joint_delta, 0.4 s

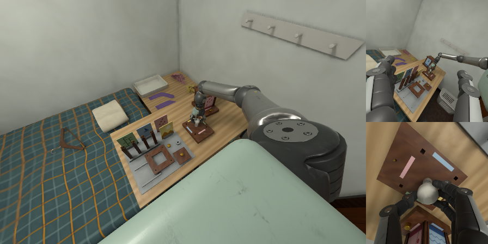R joints 53 50 -72 56 -68 -12 49, 532 -473 102, -1 0 -100, 75 66 -1, 38, tips 0 -26 145, 23 19 145, 0 29 147, -23 17 145. L joints -9 134 -65 130 77 42 -158, 373 316 580, 51 -85 -9, -78 -51 38, 126, tips 0 76 145, 23 -74 147, 0 -74 147, -23 -74 147. Torso joints 929. Base. Head -35 53. Camera 115 -43 867, 49 -34 -80, -57 -82 0

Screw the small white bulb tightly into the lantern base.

R454487598488477444987485t500515495i500496499m500485497r500499500 L498498503498498499499500 T501 B500500500 E501500
